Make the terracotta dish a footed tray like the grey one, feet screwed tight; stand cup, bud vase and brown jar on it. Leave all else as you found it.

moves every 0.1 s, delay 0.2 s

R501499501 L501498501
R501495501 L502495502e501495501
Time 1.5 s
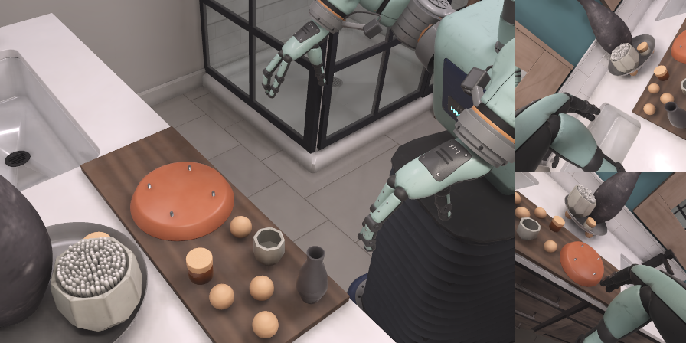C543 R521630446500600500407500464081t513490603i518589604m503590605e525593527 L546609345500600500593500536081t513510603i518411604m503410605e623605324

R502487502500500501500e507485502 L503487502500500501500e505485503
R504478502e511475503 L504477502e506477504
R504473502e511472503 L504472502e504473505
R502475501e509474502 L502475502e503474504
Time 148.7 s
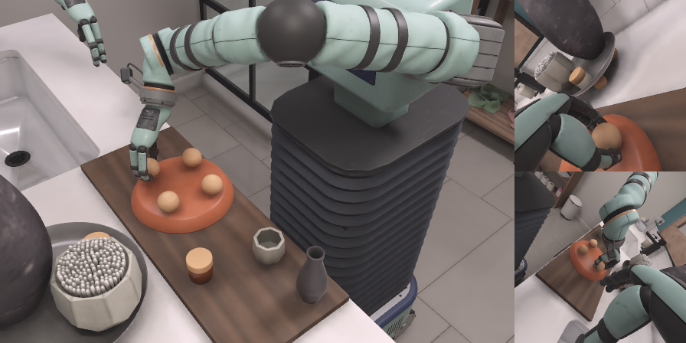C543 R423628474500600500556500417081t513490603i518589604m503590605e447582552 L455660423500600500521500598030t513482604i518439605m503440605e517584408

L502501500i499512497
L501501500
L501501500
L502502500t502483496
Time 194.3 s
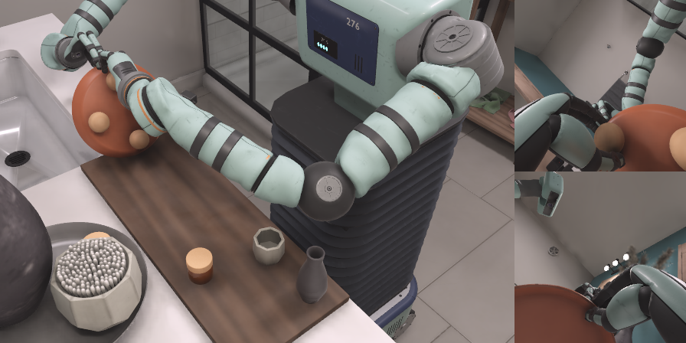C543 R431632463561522424514403482000t513532604i517543605m504543605e442614548 L438633454455570556543572445046t513491604i518431606m503433605e531641391

Lm500498500
hold
Lt500499500
L502498500
hold
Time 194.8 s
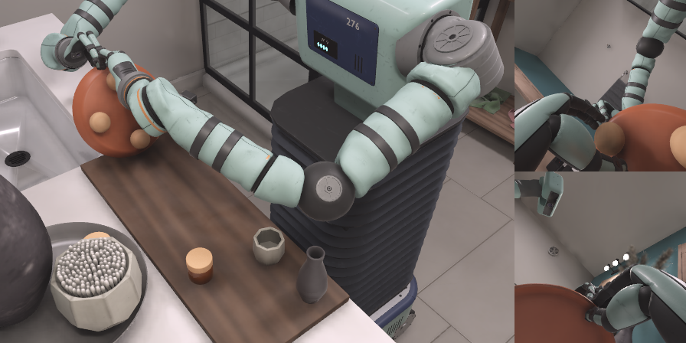C543 R431632463561522424514403482000t513532604i517543606m504543605e442615548 L439633454455570556543572445052t513493605i518429606m503429605e531641391

hold
L504493497t500504500i500496500m500496500
L508486492
L513478485500499500500
L519470478500498498500e511481475
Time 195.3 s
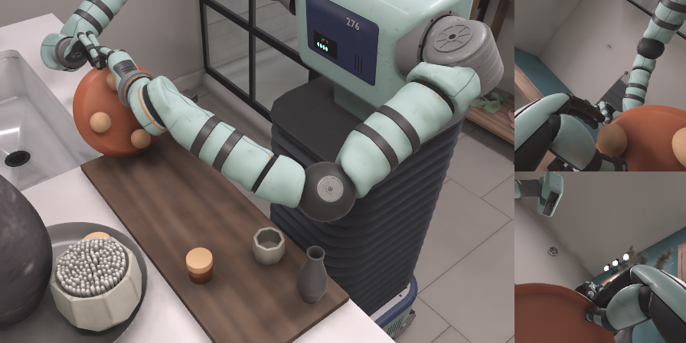C543 R431632463561522424514403482000t513532604i517543606m504543605e442615548 L440629452455570556543572445058t513496605i518425606m503425605e532639389

R504497497501500501500 L525473472499495496500e519476467
R508494492503500503500 L530483468497491493500
R513490485506500505500 L532493467496488490500
R518488479508500506500t503532482 L532499468496487489500
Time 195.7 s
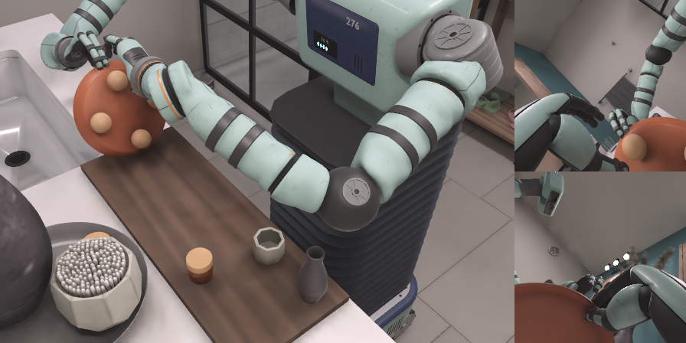C543 R432631462561525424516403480000t513532604i517543606m504543605e442613548 L450621441455574550552567448060t513497605i518425606m503425605e541630374

R520489477509500507500 L531503469496486489500
R521491476509501508500 L530504470496486489500
R522493475509501508500 L529503471496487489500
R521495475509500507500 L529503470496487489500
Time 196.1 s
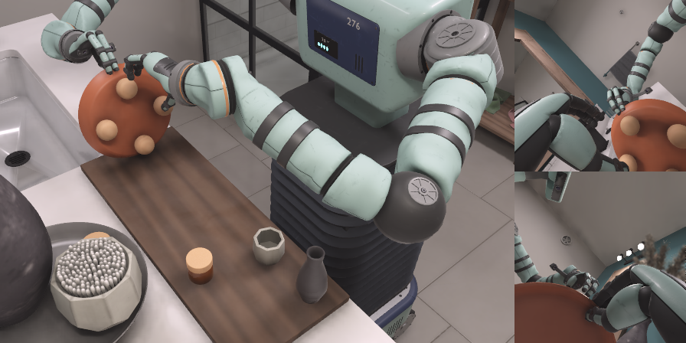C543 R441627450556543429527410467000t513533604i517543606m504543605e441607547 L465623425460585535575553459060t513497605i518425606m503425605e557618362

R521497475509500507500e497485487 L529503470496486489500
R522498475510501508500e497485486 L529504470496486489500
R521499476511501508500e497487485 L529504470495486489500
R520501479511500509500 L530503470495486488500
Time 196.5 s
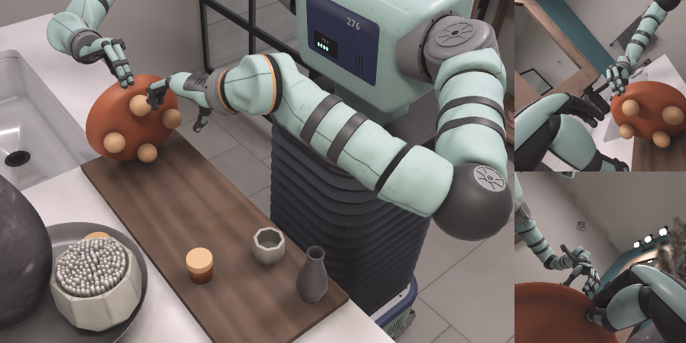C543 R449628441551557436535418455000t513533604i517543605m504543606e440601543 L476625412467591523588539472060t513497605i518425606m503425605e572609357

R518502481512500510500 L529503470496487488500
R517502481513500510500 L529503470496487489500
R516502482513500510500 L529503470495486489500
R516501482513501510500 L529504470495486489500
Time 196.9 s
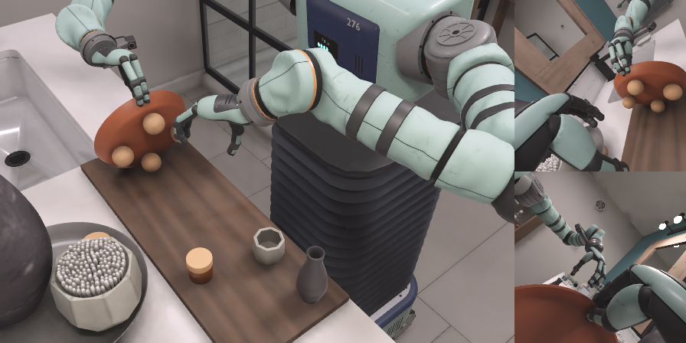C543 R457631431540577450547436440000t512533604i517543606m504544606e440594535 L491627397481598510598520492060t513497605i518425606m503425605e586600356

R516503482512501510500 L527504472496487489500
R516506481512500510500 L523503475497488490500
R515508482513500510500 L519502479497490492500
R514509483513500510500 L514501484497493494500
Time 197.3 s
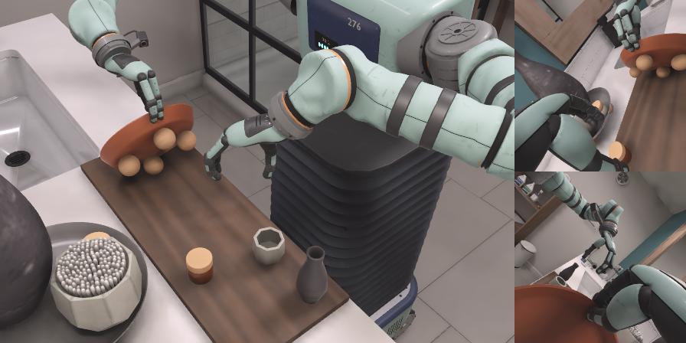C543 R463633423529588463554453430000t512533604i517543606m504544606e441583523 L502630386494600503599506509060t513497605i518425606m503425605e596594357

R513510485513500510500t504530483i498476487m500486492 L509500491498495496500
R511511488513500510500 L504499497
R509513490513500510500
R508515491513500510500
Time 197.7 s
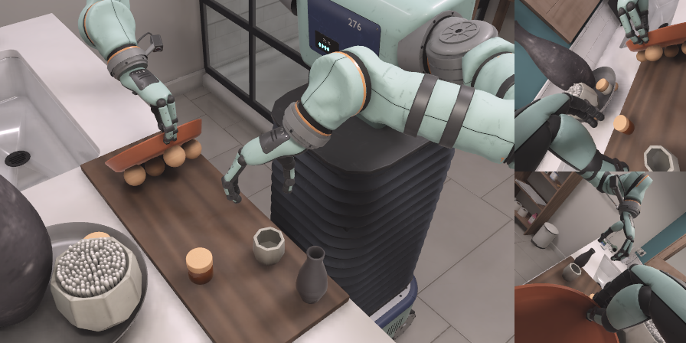C543 R469637416515597482560477423000t513534604i518544606m505544606e447572508 L507630380499600501599501517060t513497605i518425606m503425605e599592358

R507518493513500510500
R506519494513500510500
R506516494512500510500m499485491
R507515494512500510500
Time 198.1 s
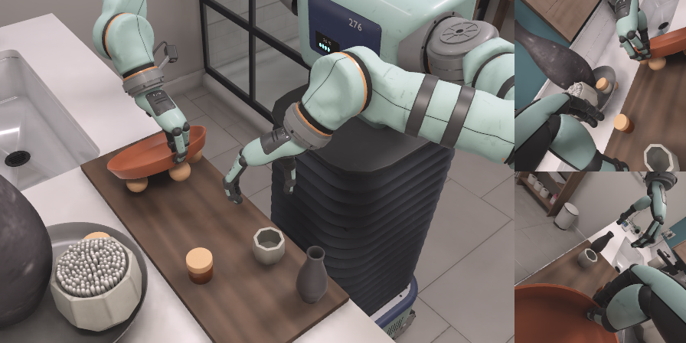C543 R471645412499600502562502421000t513534604i518544606m505545606e457565492 L506630380500600500599500517060t513497605i518425606m503425605e599592358

R507514495511500509500
R505512496509500508500
R503511498508500507500
R502511499508500506500
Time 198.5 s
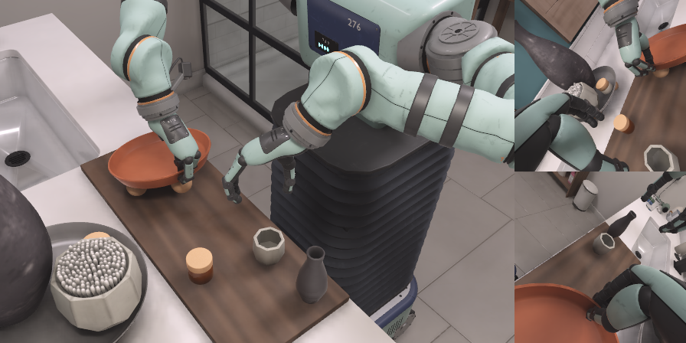C543 R473652410486597518560523423000t513534604i518544606m504545606e467563479 L507630380499600500599500517060t513497605i518425606m503425605e599592358

R502511499507500506500
R503511499507500506500 L500499502
R502509500507500506500
R502506500505500504500
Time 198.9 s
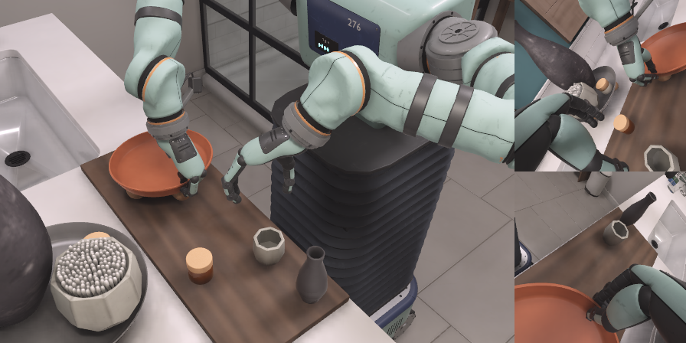C543 R474657409477593530557538427000t513534604i518544606m504544606e475565471 L506630380500600500599500517060t513497605i518425606m503425605e599592358

R501503501502500502500
hold
hold
hold
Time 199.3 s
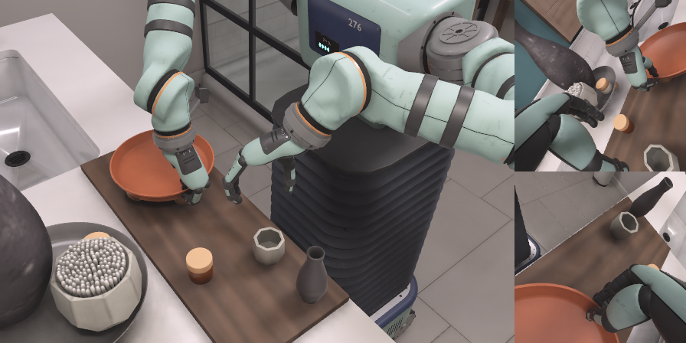C543 R474659409473590534555543429000t513534604i518544606m504544606e478567468 L506630380499600500599500517060t513497605i518425606m503425605e599592358

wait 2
L499498502
L498498503
hold
Rt504529484i497476486
hold
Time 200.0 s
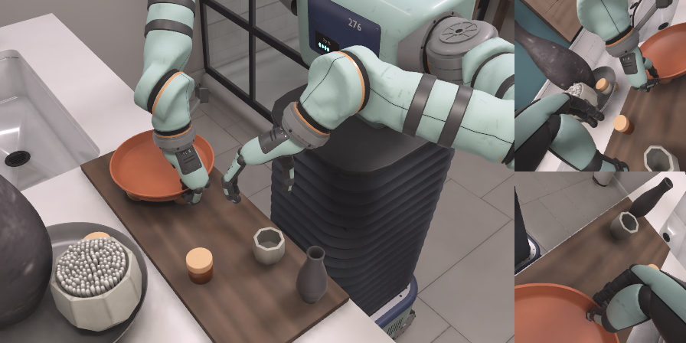C543 R474659409473590534556543429000t513534604i518544606m504544606e478567468 L506630381499600501599500517060t513497605i518425606m503425605e598592358

hold
Rt502519492i498485493m500491495 L502507503499498500500t500503500i499497500m500497501
Rt500503499i499498499m500498499 L503516505499496500500
Rt500499500i500501500m500501500 L504525506500493500500m500497500
Rt500499500i500501500m500502500 L505531507500492500500i500499500
